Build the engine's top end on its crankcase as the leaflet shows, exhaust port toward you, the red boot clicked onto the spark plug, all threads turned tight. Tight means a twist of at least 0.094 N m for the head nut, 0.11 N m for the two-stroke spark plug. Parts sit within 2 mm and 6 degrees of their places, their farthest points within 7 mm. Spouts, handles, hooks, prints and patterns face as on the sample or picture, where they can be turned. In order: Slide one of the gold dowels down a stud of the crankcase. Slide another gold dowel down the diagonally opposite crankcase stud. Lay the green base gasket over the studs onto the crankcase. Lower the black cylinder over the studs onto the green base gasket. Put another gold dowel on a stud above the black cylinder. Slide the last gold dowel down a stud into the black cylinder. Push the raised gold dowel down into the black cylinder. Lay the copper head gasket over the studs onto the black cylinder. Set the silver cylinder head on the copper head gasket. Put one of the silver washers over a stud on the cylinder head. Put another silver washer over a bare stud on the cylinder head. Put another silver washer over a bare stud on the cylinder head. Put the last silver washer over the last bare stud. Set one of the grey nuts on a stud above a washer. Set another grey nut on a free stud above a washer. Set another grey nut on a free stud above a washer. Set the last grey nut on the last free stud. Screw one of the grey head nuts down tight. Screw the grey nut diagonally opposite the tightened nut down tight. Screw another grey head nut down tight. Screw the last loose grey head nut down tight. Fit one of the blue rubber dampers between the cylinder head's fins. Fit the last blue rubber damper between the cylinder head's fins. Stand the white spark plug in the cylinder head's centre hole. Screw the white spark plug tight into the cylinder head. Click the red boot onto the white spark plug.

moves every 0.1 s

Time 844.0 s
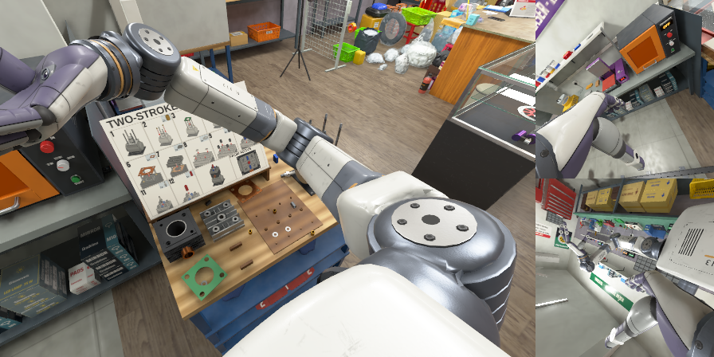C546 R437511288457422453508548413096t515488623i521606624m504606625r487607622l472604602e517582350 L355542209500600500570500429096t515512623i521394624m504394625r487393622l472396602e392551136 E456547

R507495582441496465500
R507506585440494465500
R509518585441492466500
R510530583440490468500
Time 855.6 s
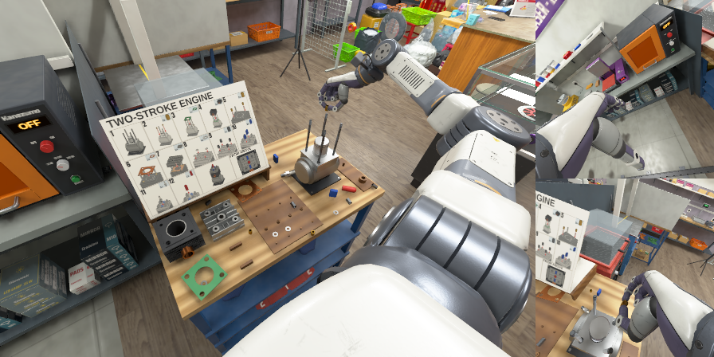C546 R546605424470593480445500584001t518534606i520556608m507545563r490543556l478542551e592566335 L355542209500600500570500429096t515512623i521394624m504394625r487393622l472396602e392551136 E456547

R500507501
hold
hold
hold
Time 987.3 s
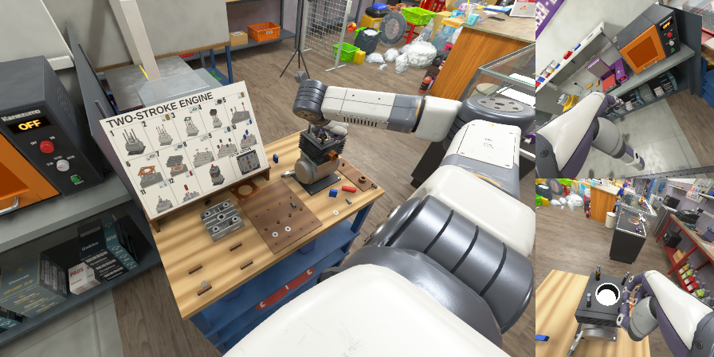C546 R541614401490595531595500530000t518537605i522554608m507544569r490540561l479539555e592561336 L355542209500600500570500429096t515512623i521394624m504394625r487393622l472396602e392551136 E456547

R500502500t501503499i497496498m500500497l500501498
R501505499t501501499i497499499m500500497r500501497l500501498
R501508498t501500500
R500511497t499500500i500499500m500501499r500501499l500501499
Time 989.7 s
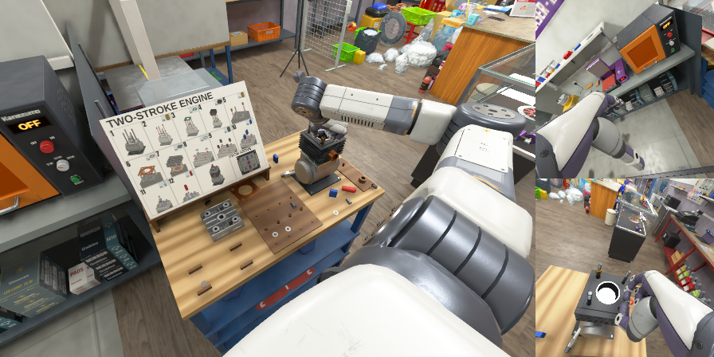C547 R541614401491596526595501531000t520537602i521557605m507545564r489543557l478542551e591564336 L355542209500600500570500429096t515512623i521394624m504394625r487393622l472396602e392551136 E456547

hold
Rt497500504i498502502m500498511r501497510l501497508
Rt498503502i498498501m500498509r501497508l501497507
Rt499508498i499493498m500500504r500499504l501499503
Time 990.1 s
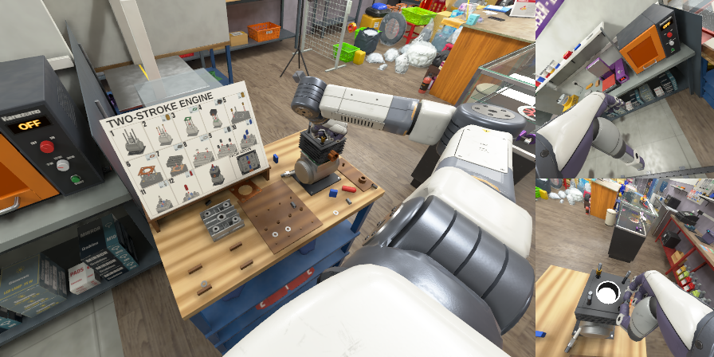C546 R541614401491596526595501531000t518538605i519558607m507543572r490540564l479539558e591564336 L355542209500600500570500429096t515512623i521394624m504394625r487393622l472396602e392551136 E456547

Rm500500497r500500497l501501498
Ri501492496
Rt500505498i501494497m500500497r500500497l501501498
Ri501494498m500500497r500500497l500500498
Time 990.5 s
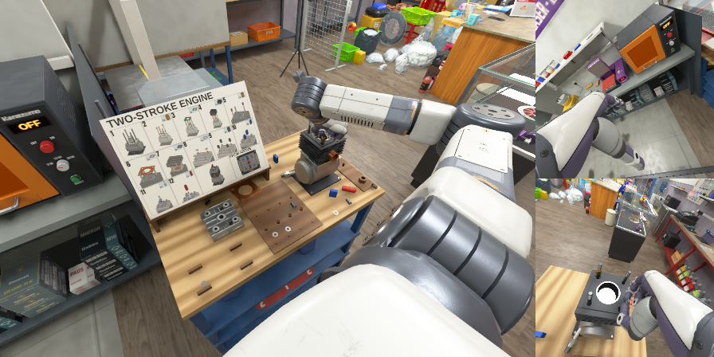C547 R541614401491596526595500531000t518538605i519557607m507543568r490540560l479540555e591564336 L355542209500600500570500429096t515512623i521394624m504394625r487393622l472396602e392551136 E456547

Rm500500497l500500498
Rm500500497r500501497l500500498
hold
Rt501503499i501496498m500501498l500501498
Rt500502499r499501499
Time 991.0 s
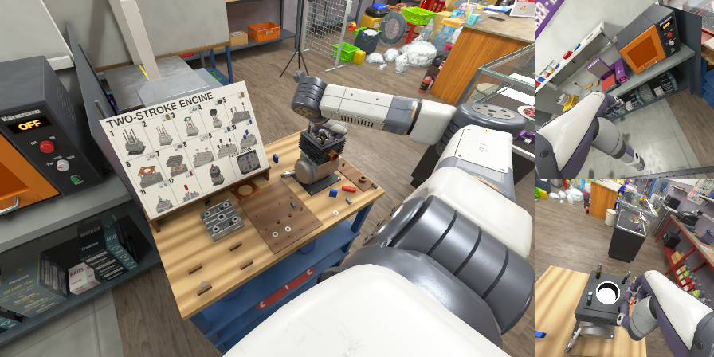C546 R541614401491596526595500531000t518538605i519557607m507544564r490541557l479541552e591564336 L355542209500600500570500429096t515512623i521394624m504394625r487393622l472396602e392551136 E456547

R500502499t500501500i500498499l500501500
R500505499m500500501r500501501l500500501
R500509499t499500500i500499499m500500503r500500502l500499502
R500512499r500500502
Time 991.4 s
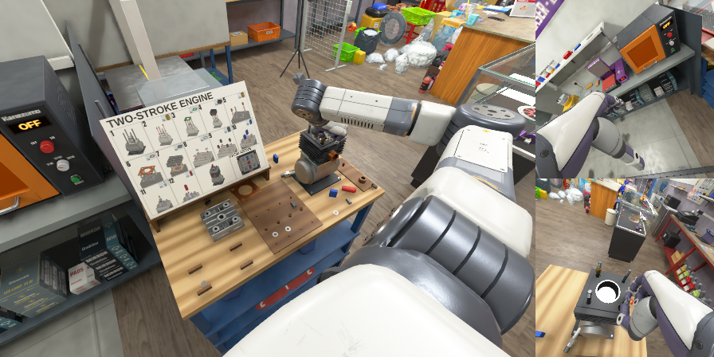C546 R541616401491596526595500531000t518538605i519557607m507544565r490542558l478541553e591565336 L355542209500600500570500429096t515512623i521394624m504394625r487393622l472396602e392551136 E456547

R501513499t500501500i500498499l501500502
R501516499t500503500i501495499m500500501r500500501l501500501
R501519499t500507498i501492497
R501521499t501512495i502488495m500500499r500500499l500500499
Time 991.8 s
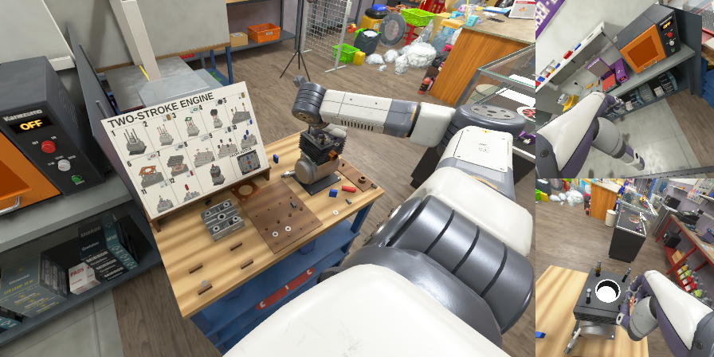C546 R542617402491596528595500531000t519538603i519557605m507544567r490542560l479540554e591565337 L355543209500600500570500429096t515512623i521394624m504394625r487393622l472396602e392551138 E456547

R501522499t501514494i502486494m500500498r500501498l500501498
Rt501516493i503484493m500500497r500501497
Rt501517492m500501498l500501498
Ri501483492m500501498
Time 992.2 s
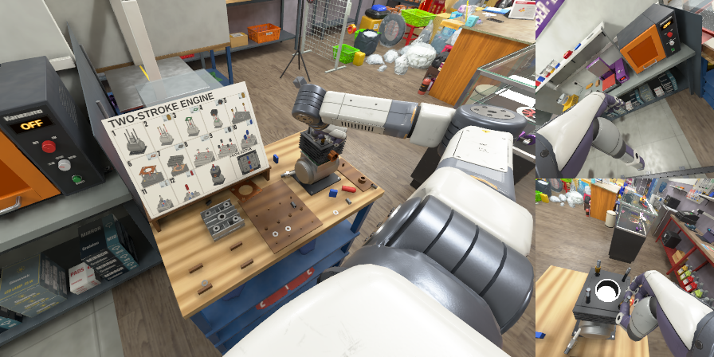C546 R542617402491595528595500531000t519538603i519558604m507545564r490543557l478542551e591565337 L355543209500600500570500429096t515512623i521394624m504394625r487393622l472396602e392552138 E456547

Rt501517492
hold
R500523500
R500527501
R500532501
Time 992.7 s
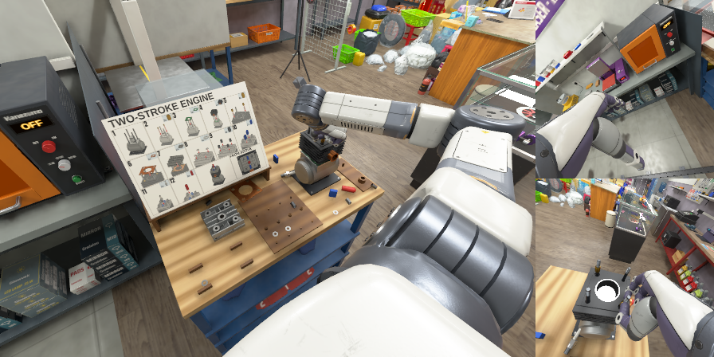C546 R542617402491595529595500531000t520538602i520558604m507545563r490543556l478542551e591565337 L355543209500600500570500429096t515512623i521394624m504394625r487393622l472396602e392551138 E456547

R501536501t501519492i503481492r500501499
R501538501t501521490i503479490
R500535502497500500500
R500530503
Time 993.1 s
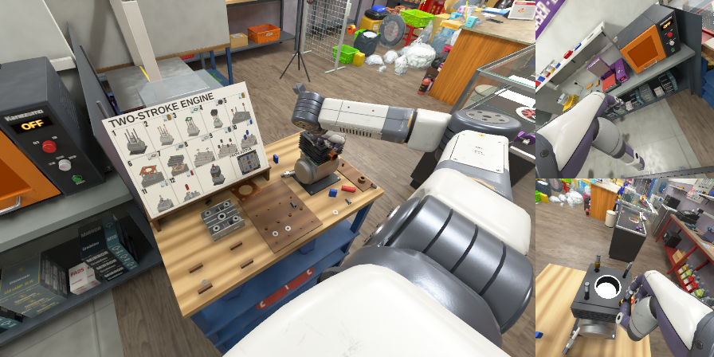C546 R542621402491595529595499531000t519539601i519558603m507545563r490543556l478542551e591567338 L355543210500600501570500429096t515512623i521394624m504394625r487393622l472396602e392552139 E456547

Rt502521490
Rt502522489i504478489
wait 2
R500523503t501512495i502488496
R500517504t499500500i500499500
R499508504t500498501i500501500
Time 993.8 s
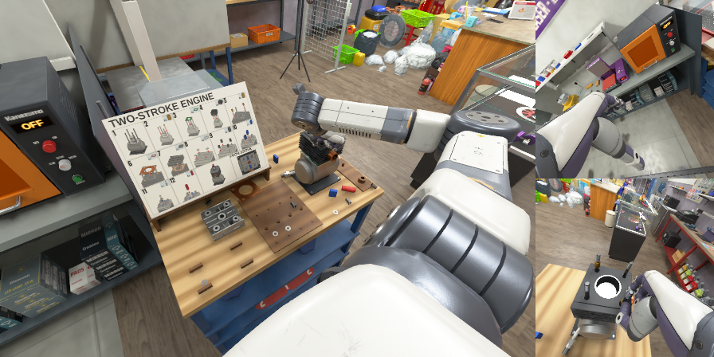C546 R542621402491595528595499531000t519538600i519558602m507545563r490544556l478542551e591568337 L355543209500600501570500429096t515512623i521394624m504394625r487393622l472396602e392551138 E456547

R499496504t500497503
R499485504i500501502
R500477504
R500478501t500498501i500501502m500499503r500499502l500499501
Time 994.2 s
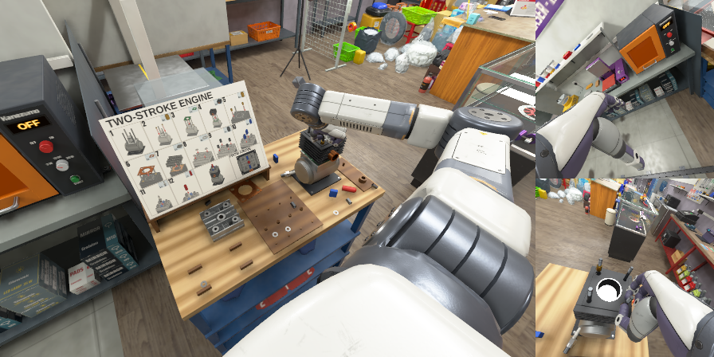C547 R541618400491596526595500531001t519536603i519559603m507545563r490544556l478542551e590565335 L355542209500600500570500429096t515512623i521394624m504394625r487393622l472396602e392551136 E456547

R500485499t499496502i499503503m500499507r500498506l500500503
R500493499t499496502i499504503m500498507r500499504l500499503
Rt499496502i499503502m499499507r500497504l501498506
Rt499498502r500498504
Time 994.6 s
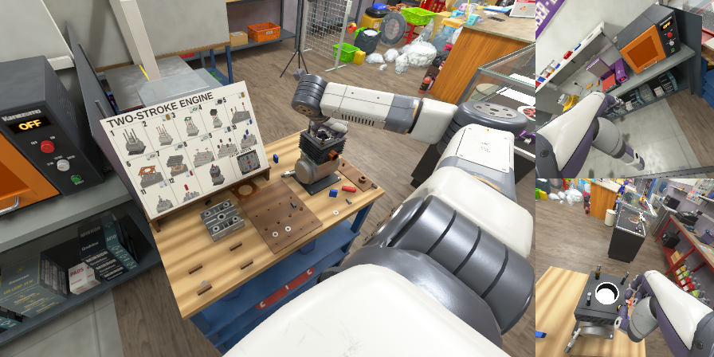C546 R541613401491596526595500531007t518531605i518563607m507543571r490541561l478540555e591564336 L355542209500600500570500429096t515512623i521394624m504394625r487393622l472396602e392551136 E456547

Ri499501501m500501503r500499505l500500503
R500500500t499499501l500500502
R500497500
R500492500m500500501
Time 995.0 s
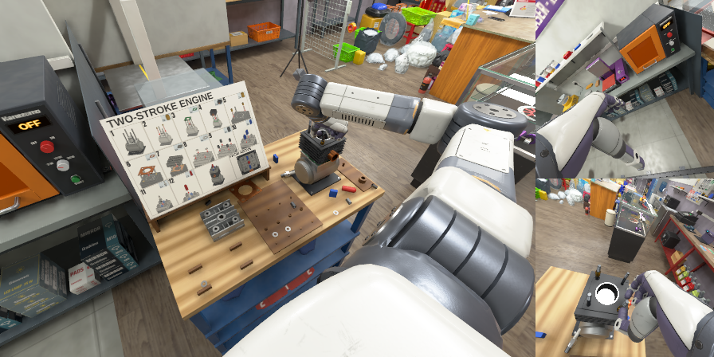C546 R541613401491596526595500531009t518530606i518564608m507544573r490540566l478540559e591564336 L355542209500600500570500429096t515512623i521394624m504394625r487393622l472396602e392551136 E456547

R500487502500499500500
R500483506500497500500
R502483516500493499500
R506487528500487499500
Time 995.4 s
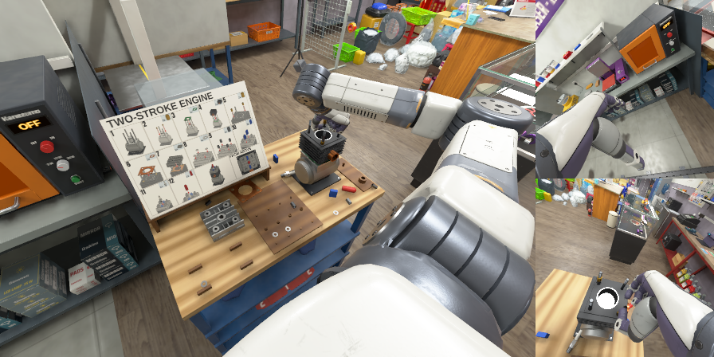C546 R541607403490596526594500535009t517530607i518564608m506544574r490540566l478539559e591562336 L355542209500600500570500429096t515512623i521394624m504394625r487393622l472396602e392551136 E456547

R511493538500482500500
R515497544500479500500
R513502541501480500500
R507508534501483500500
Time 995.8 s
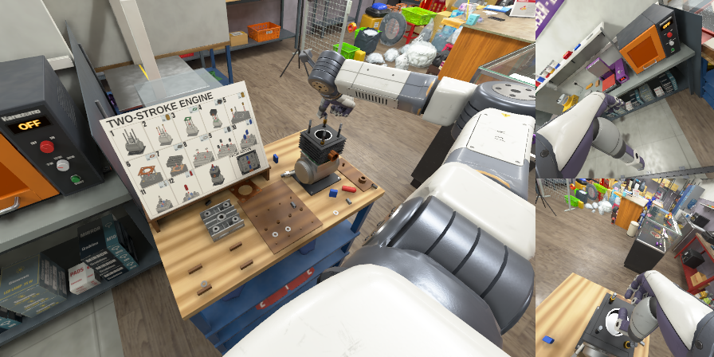C546 R546605418485596522582500557009t517530607i518564608m506544574r490540566l478539559e592555336 L355542209500600500570500429096t515512623i521394624m504394625r487393622l472396602e392551136 E456547

R502514523501488500500
R499518512
R500518505500498500500
R500516500
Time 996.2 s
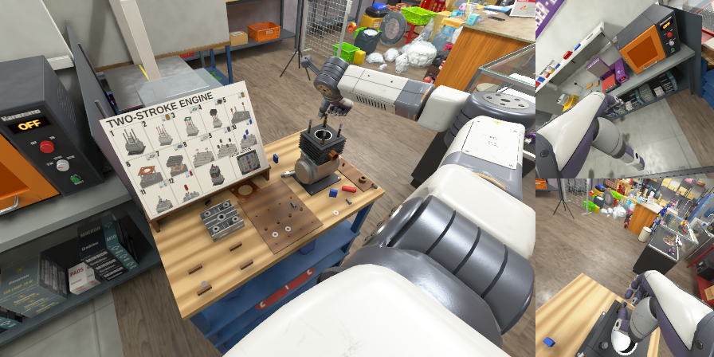C547 R546611424482596521576500565009t517530607i518564608m506544574r490540566l478539559e592560336 L355542209500600500570500429096t515512623i521394624m504394625r487393622l472396602e392551136 E456547

R500510500
hold
R499502500
hold
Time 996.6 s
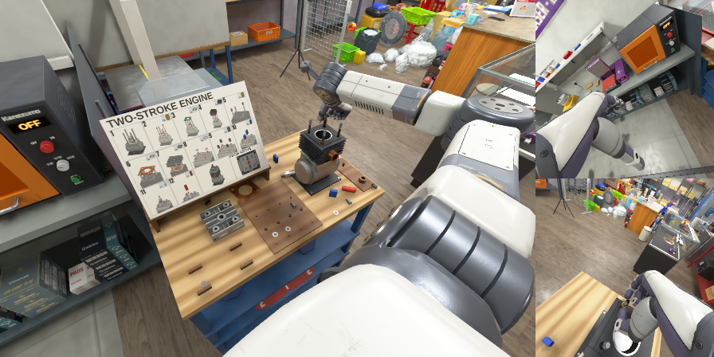C546 R546614424482596521576500565009t517530607i518564608m506544574r490540566l478539559e591561336 L355542209500600500570500429096t515512623i521394624m504394625r487393622l472396602e392551136 E456547

hold
Rt500505500i500495500
hold
Ri500495500
Rt500502500i500497500
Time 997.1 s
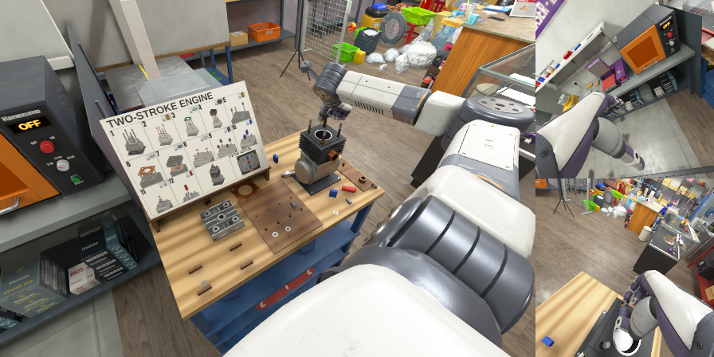C546 R546614424482596521576500565003t517534607i518560608m506544574r490540566l478539559e591561336 L355542209500600500570500429096t515512623i521394624m504394625r487393622l472396602e392551136 E456547

hold
Rt500502500i500499500
Rt501502498i501495498m500500499
Rt501507495i502490495m500500497r500500497l501500498
Rt502511493i503487492
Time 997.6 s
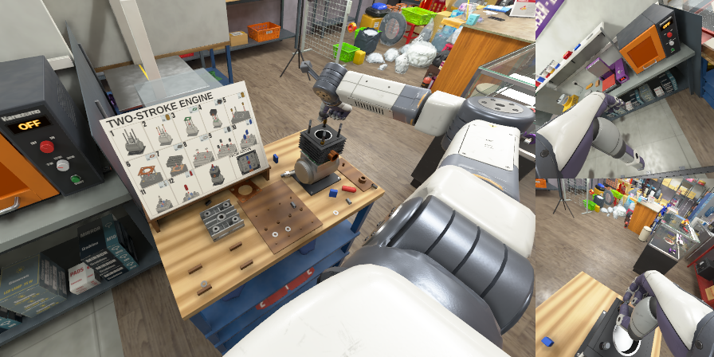C547 R546614424482596521576500565000t518537606i519557608m507544574r490540566l478539559e591561336 L355542209500600500570500429096t515512623i521394624m504394625r487393622l472396602e392551136 E456547

Rt501506497i502491495m500500497r500500497l501501497
Rt500502499i501495497m500500497r500500497
Rt500500499i501496498m500500497r500500497l500500498
R499501500t500499499i500497498m500500497r500500497l500500498
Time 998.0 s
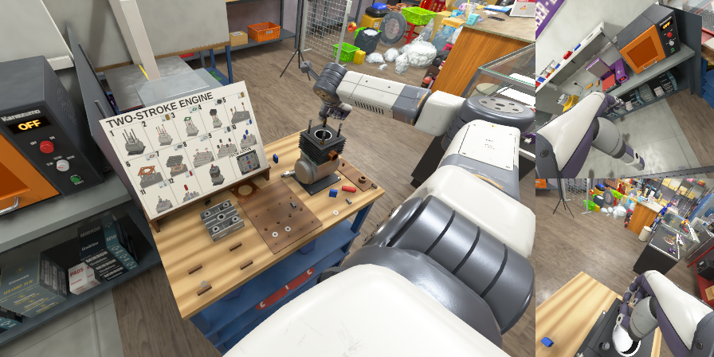C547 R546614424482596521576500565000t518537605i519556608m507544569r490540562l479540556e591561336 L355542209500600500570500429096t515512623i521394624m504394625r487393622l472396602e392551136 E456547

R499504499t500499500i500498499m500500497r500500497l500500498
R499507499t500499501i500499500m500500497r500501498l500501498
R500510499m500501499
R500514498500499500500i500498499r499502500
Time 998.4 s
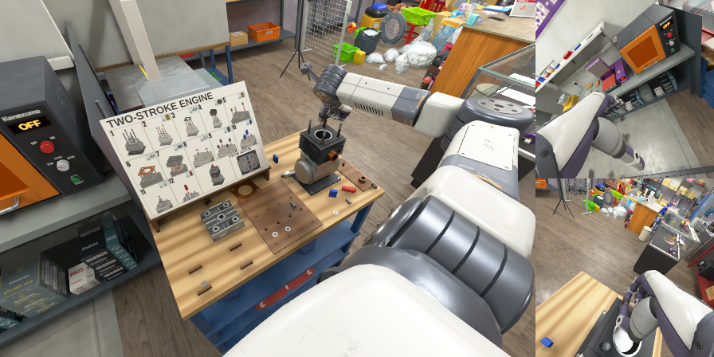C546 R546615425482596521576500565000t518535606i519556606m507544566r491541558l479541553e591562336 L355542209500600500570500429096t515512623i521394624m504394625r487393622l472396602e392551137 E456547

R500515498t500502499
R499518498t500504498i500497500m500500499r500501499
R499521498t501507496i501495500l500500499
R499523498t501511494i501491498m500500498r500501498
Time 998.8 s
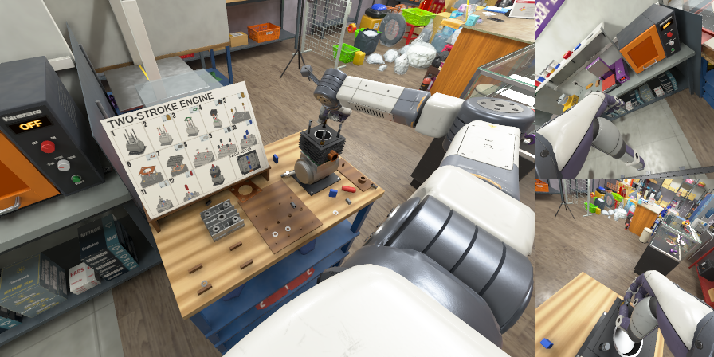C546 R547616425482596523575499566000t518535606i519556604m507544565r490542558l479541553e592562336 L355543209500600500570500429096t515512623i521394624m504394625r487393622l472396602e392551137 E456547

R499525498t501514492i502488496l500501499
R499525498t501516491i502486496l500501499e499505500
Rt501517490i502485495m500500499e499505500
Rt501519489i502484495r500500499
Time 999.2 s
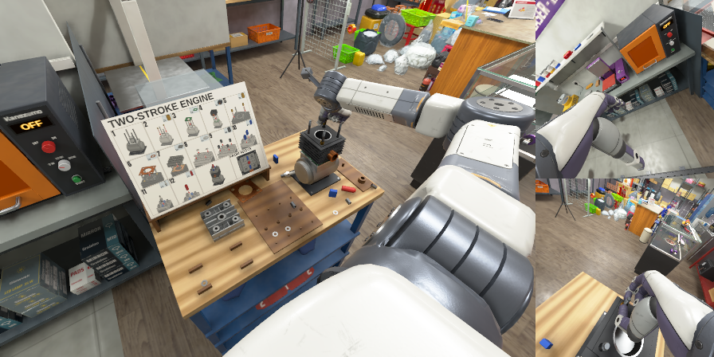C546 R547617426482596523575498566000t520535605i520556602m507545564r490543557l478542551e592561337 L355543209500600500570500429096t515512623i521394624m504394625r487393622l472396602e392552138 E456547

Ri502484495
hold
R499524499
R499526498
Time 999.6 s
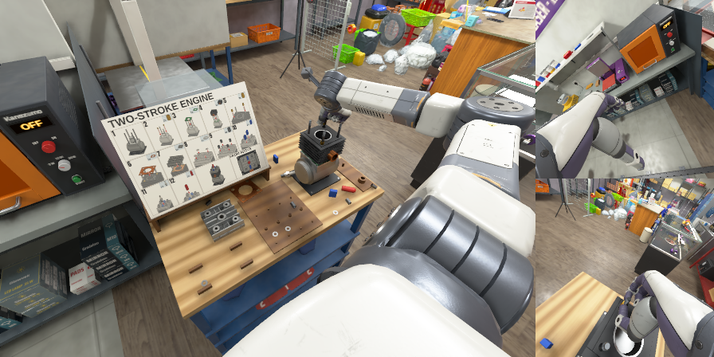C546 R547617426482596523575499566000t519535605i519556602m507545563r490543556l478542551e592561337 L355543209500600500570500429096t515512623i521394624m504394625r487393622l472396602e392552138 E456547

R498530498
R498534498
R498538498
R497537498
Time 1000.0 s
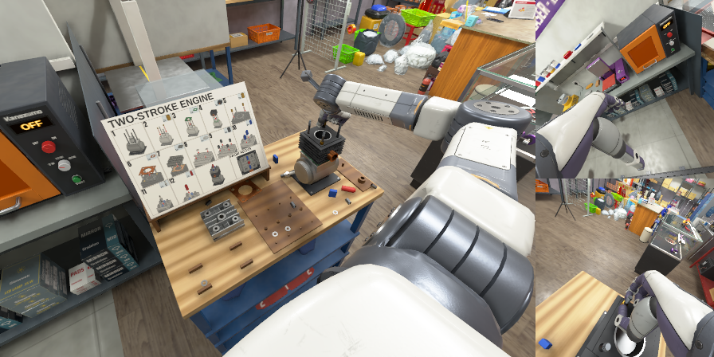C546 R547619426482595523575499566001t520534606i520556600m507544563r490543556l478542551e591563337 L355543209500600500570500429096t515512623i521394624m504394625r487393622l472396602e392552138 E456547

R496534497t500521486
Rt500522485
Ri502484498
hold
hold
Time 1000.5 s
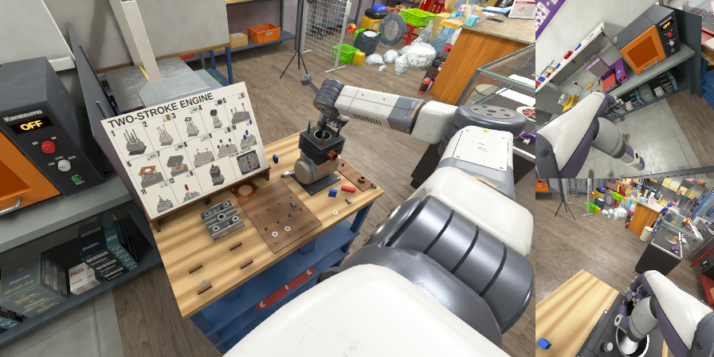C546 R547622426481595523576499565001t520534606i520556599m507544563r490543556l478542551e591565337 L355543209500600500570500429096t515512623i521394624m504394625r487393622l472396602e392552138 E456547

R496528498
R496531498
R496533498
R496535498
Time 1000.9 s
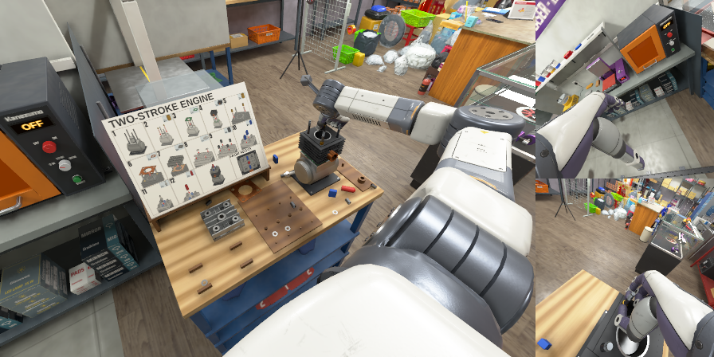C546 R547622427481595524576499565001t520535606i520556599m507544563r490543556l478542551e591565338 L355543210500600501570500429096t515512623i521394624m504394625r487393622l472396602e392552139 E456547

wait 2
R497531498t500517490i501487499
R497526498t500506497i501494500
R497518498t500499500i500499500
R497508499t499498501i499500501
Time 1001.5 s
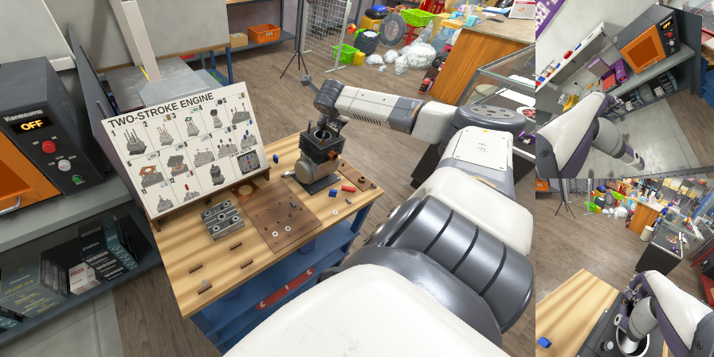C546 R547623426481596522575500566001t521535604i521557597m507544563r490543556l478542551e591565337 L355543209500600500570500429096t515512623i521394624m504394625r487393622l472396602e392551138 E456547

R497499500t499497501
R497491500
R498489500
R499489499
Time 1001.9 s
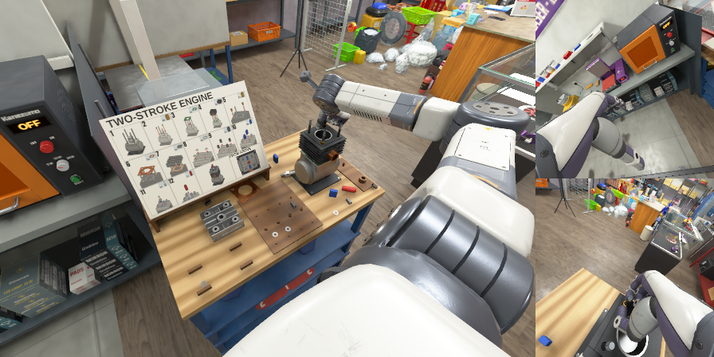C547 R546620424482596521575500566004t520532605i520558600m507544563r490543556l478542551e591563335 L355542209500600500570500429096t515512623i521394624m504394625r487393622l472396602e392551136 E456547

R499494499
Ri501498499
hold
Ri501497498
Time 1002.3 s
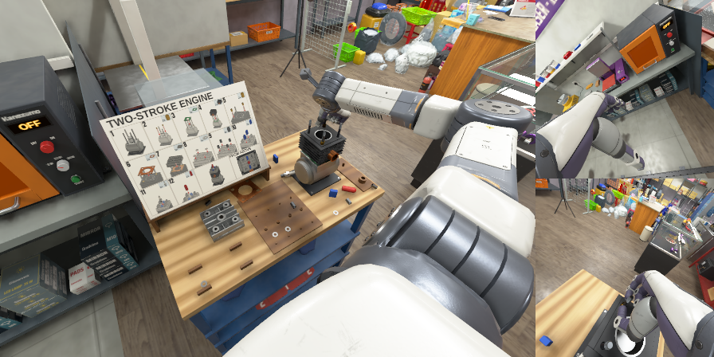C547 R546619424482596521575500566004t520532605i520558600m507544563r490543556l478542551e591562336 L355542209500600500570500429096t515512623i521394624m504394625r487393622l472396602e392551136 E456547

Ri500497498
Ri500497498
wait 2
R500500499t497504501i497507508m499499511r500497510l501497508
R501500500
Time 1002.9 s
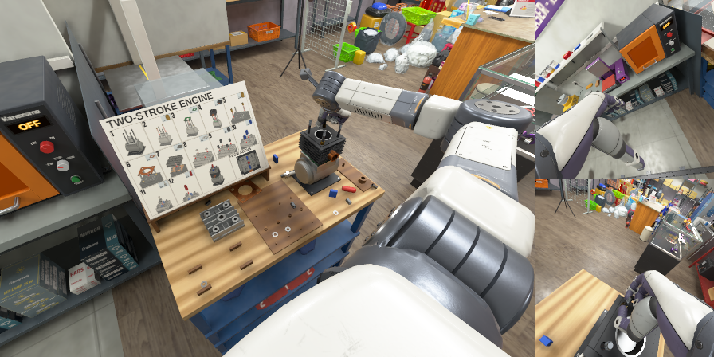C547 R546619424482596521575500566003t518534606i519560604m506543569r490540561l479540555e591562336 L355542209500600500570500429096t515512623i521394624m504394625r487393622l472396602e392551136 E456547

Rt498504500i498507506r500499508
Rt500501498i500498500
Rt501510494i502488495m500500498r500501498l500501499
Rt503519487i504479488m500500497r500500497l500500497
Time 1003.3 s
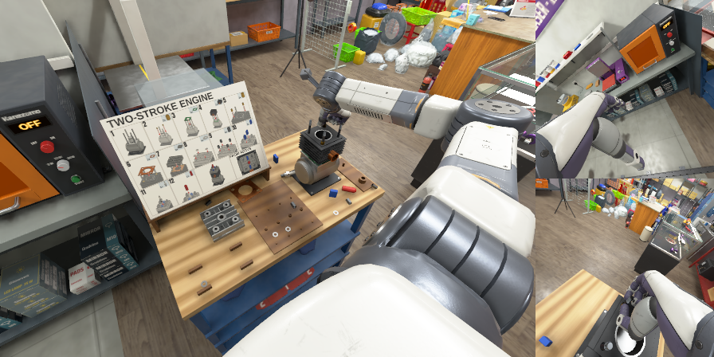C546 R546619424482596521575500566000t518538604i519557605m506543572r490541565l479539558e591562336 L355542209500600500570500429096t515512623i521394624m504394625r487393622l472396602e392551136 E456547

Rt504525482i505478484m500500497r500500497l501500497
Rt504524483i504481487m500500497r500500497l501501498
Rt504525482i504479486m501500497r500500497l501501498
Rm501500497r500500497l500500498
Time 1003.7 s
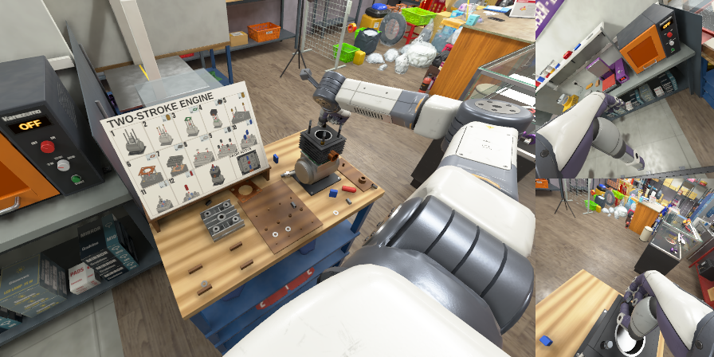C546 R546618424482596521575500566000t518539606i519557606m506543568r490540561l479540555e592562336 L355543209500600500570500429096t515512623i521394624m504394625r487393622l472396602e392551137 E456547

Rt504522483i504481486m500500497r500500497l500500498
Rt503519486i503484489m500500497l500500498
Rt502515490i502488492m500500497r500501497l500501498
R501502501t501510493i501492495m500500497l500501498
